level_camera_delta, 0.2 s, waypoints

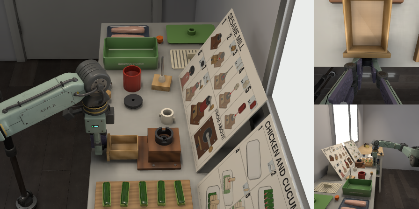R -141 969 889, 0 100 0, 4 0 -100, 15. Base. Camera 1006, 2 67 74, 100 -2 0

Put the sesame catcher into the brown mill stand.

R518502501499500499485 B500500500
